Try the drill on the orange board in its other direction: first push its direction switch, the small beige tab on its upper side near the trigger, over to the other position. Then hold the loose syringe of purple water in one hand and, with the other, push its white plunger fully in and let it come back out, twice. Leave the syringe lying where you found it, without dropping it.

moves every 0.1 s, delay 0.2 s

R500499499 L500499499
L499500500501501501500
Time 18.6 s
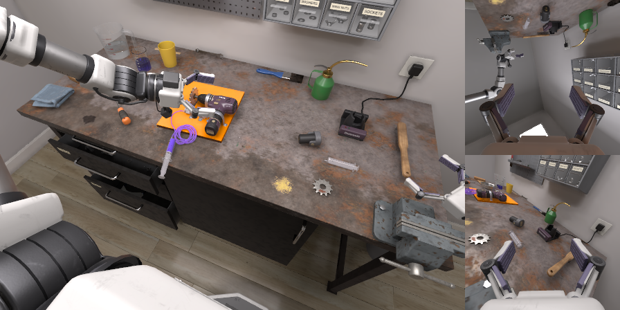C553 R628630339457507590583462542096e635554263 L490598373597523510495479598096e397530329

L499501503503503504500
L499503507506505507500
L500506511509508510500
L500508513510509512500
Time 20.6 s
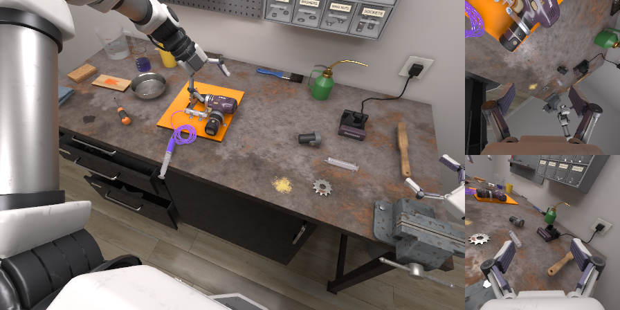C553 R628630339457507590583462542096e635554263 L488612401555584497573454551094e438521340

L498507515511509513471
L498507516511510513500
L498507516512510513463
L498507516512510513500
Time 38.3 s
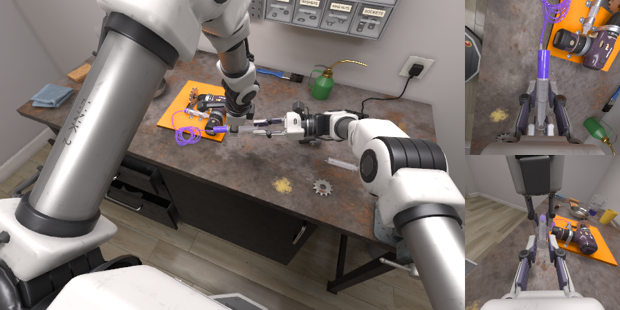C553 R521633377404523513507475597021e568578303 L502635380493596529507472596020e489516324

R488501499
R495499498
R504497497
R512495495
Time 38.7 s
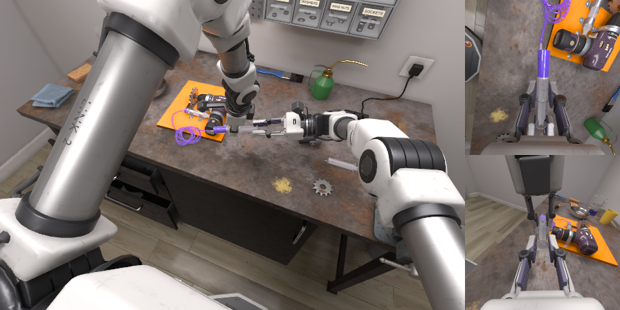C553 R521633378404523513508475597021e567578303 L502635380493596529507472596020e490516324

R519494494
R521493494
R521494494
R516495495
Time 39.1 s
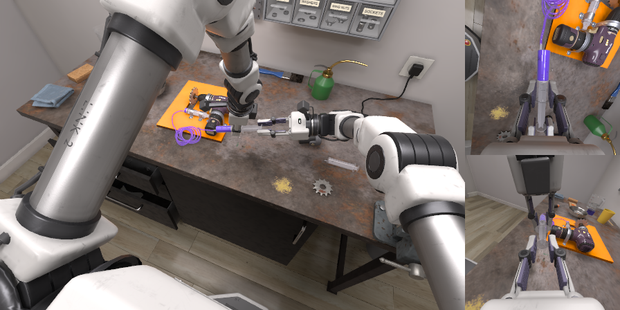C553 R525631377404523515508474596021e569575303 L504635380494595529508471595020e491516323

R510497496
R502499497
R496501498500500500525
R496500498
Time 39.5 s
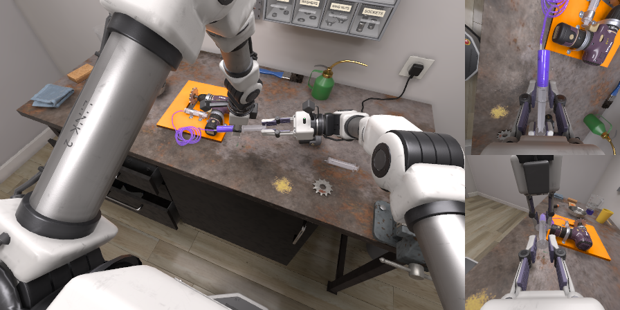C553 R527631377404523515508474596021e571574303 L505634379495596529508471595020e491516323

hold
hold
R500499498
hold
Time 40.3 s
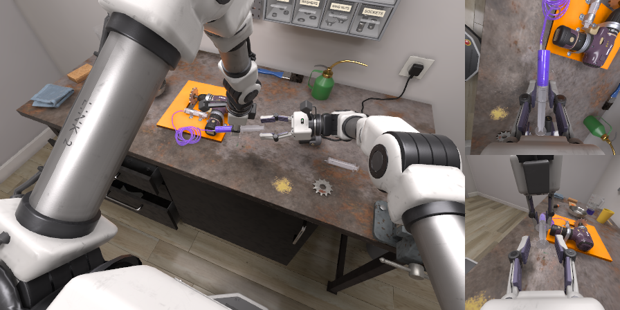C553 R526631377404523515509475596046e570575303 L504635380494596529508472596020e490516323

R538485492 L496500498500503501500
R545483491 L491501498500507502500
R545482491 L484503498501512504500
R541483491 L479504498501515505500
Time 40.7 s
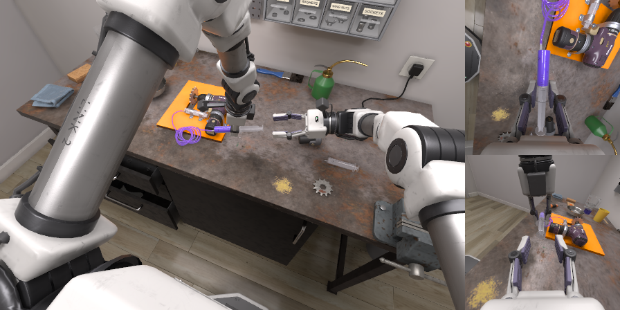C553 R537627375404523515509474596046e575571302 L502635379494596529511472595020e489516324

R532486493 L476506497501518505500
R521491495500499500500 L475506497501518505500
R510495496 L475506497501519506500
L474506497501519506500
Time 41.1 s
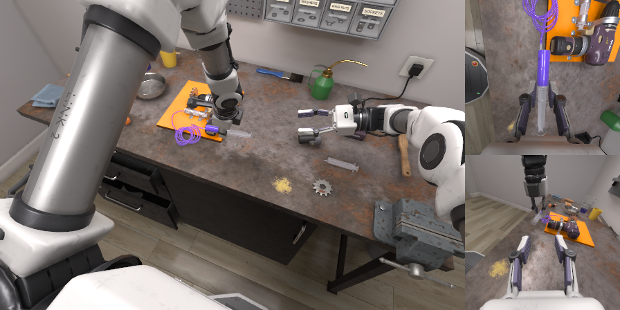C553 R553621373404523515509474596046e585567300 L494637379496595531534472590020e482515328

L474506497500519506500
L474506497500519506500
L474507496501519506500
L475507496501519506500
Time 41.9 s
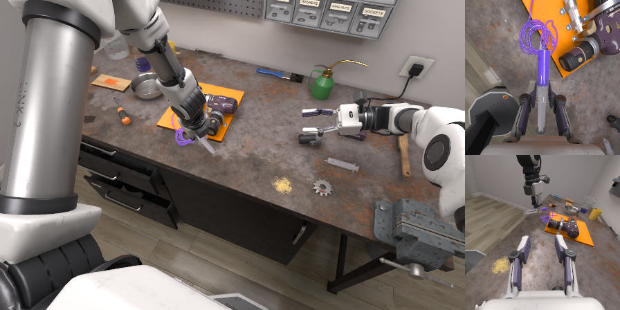C553 R555621372404523514508475596046e587567299 L473643378499594534579480558020e456517337

L476506497500518506500
L476506497500519506500
L475506497501519506500
L476505497501518506500
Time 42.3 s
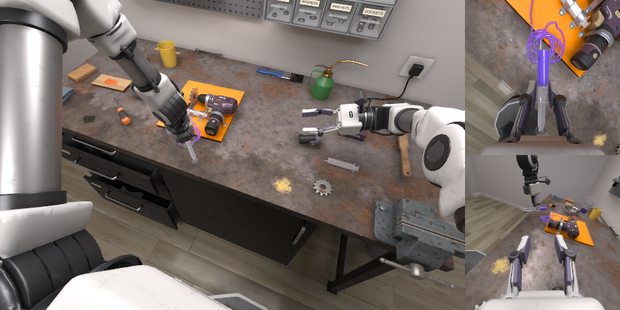C553 R555621372404523514508475596046e587567299 L463646377500594534593487534020e440521340

L476505497500518506500
L476506497500518506500
L478512497501516505500
L482518497501514504500
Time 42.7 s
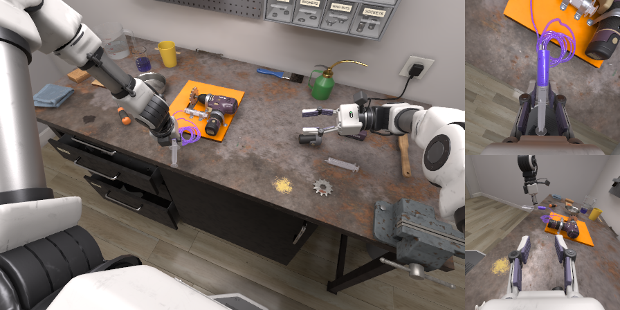C553 R555621372404523514508475596046e587567299 L452649376503594534600494508020e421527339

L488523498500510503500
L494524498500505502500
L499521498
L501515498
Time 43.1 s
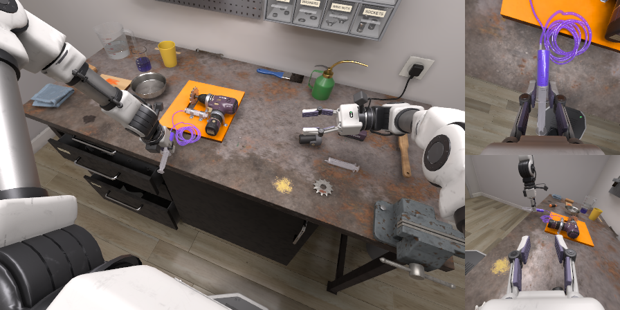C553 R555621372404523514508475596046e588567299 L446657376504594534599499490020e411535340

L500507498
hold
L500499499
hold
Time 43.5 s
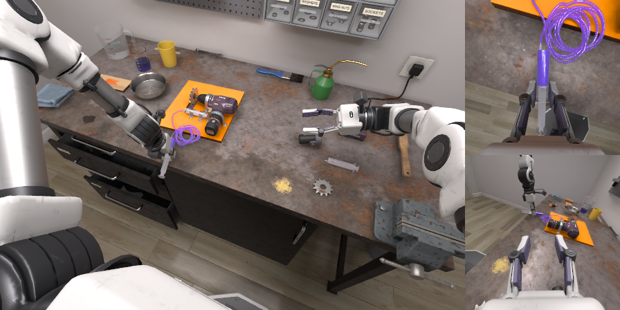C553 R555621372404523514508475596046e587567299 L445663376504594534599500489020e414539343

hold
hold
L500499499
R501499498
hold
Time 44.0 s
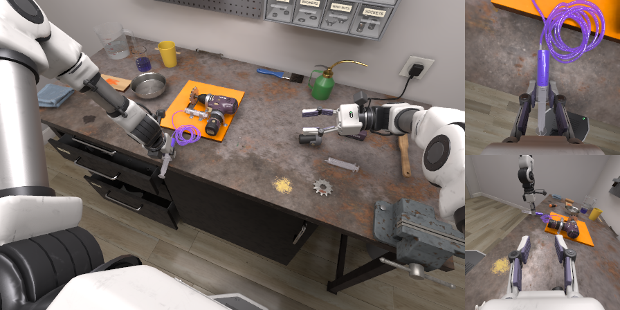C553 R555621372404523514508475596046e587567299 L446663376504594534599500489020e414540343

hold
hold
L500499499500501500526
hold
hold
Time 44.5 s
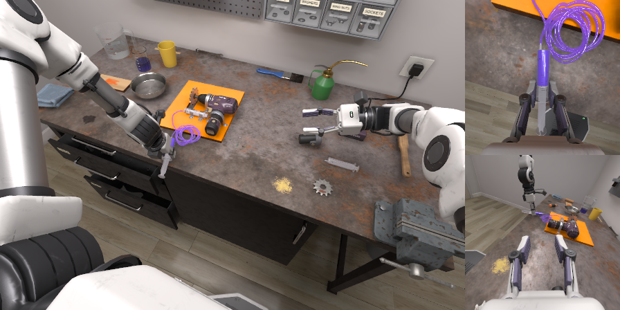C553 R555621372404523514508475596046e587567299 L445663376504594534599500489020e414540343

hold
L501494498
L501486498
L500475496
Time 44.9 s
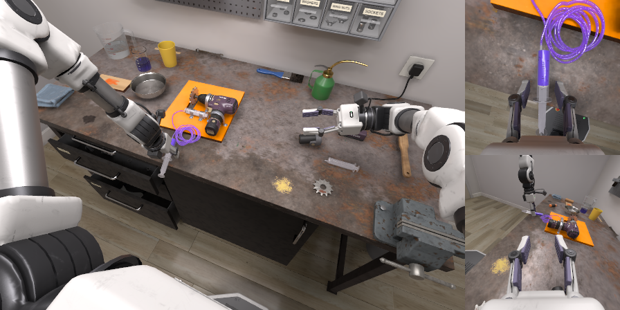C553 R555621372404523514508475596046e587567299 L445663376504594534599500488046e414540343

L499465491
L498459486
L497458481
L498466481
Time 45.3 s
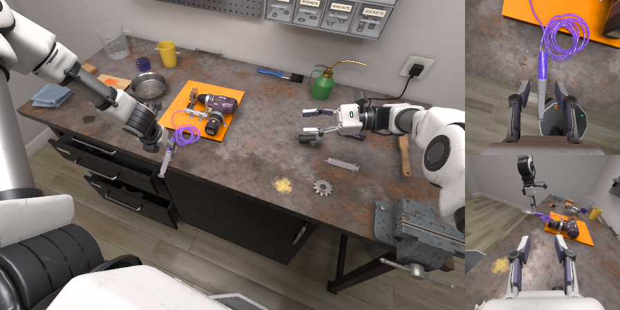C553 R555621372404523514508475596046e587567299 L445654374504594534599499489046e406535337

L499475485
L500485491
L500493496
hold
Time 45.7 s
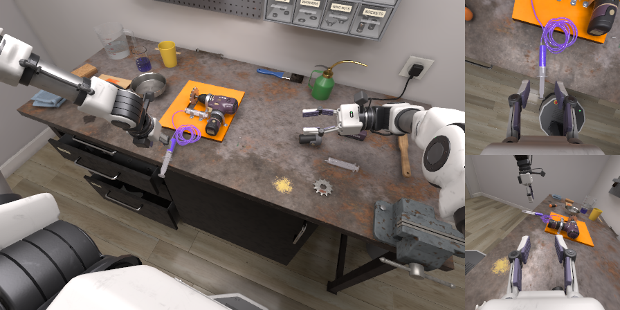C553 R555621373404523514508474596046e588568300 L445639368505594534599499488046e392532326

hold
hold
hold
hold
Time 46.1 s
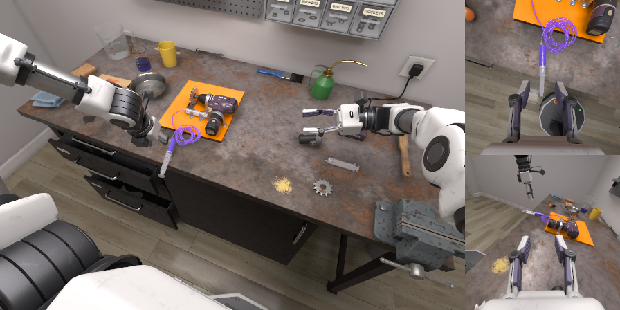C553 R555621372404523514508475596046e587568299 L445638367504594534599500488046e390532325

hold
hold
hold
hold
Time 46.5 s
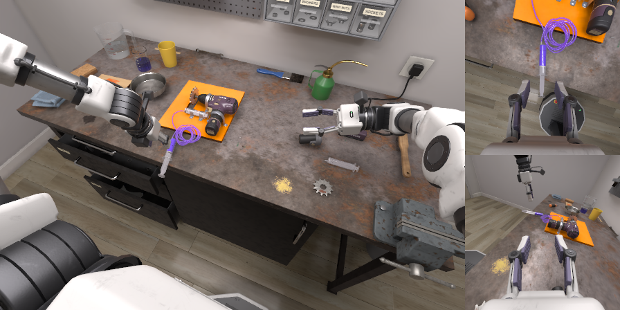C553 R555621372404523514508475596046e587568299 L445638367504594534599500489046e390532325

hold
hold
hold
hold
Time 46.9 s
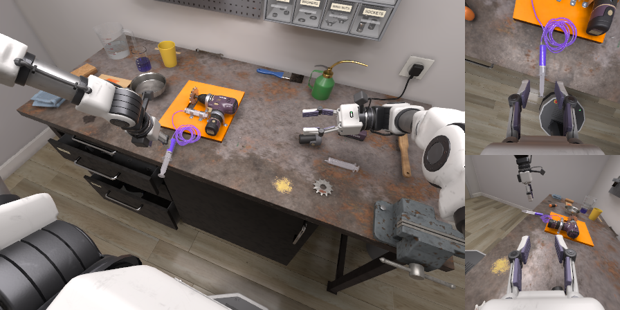C553 R555621372404523514508475596046e587568299 L445638367504594534599500489046e390532325

done
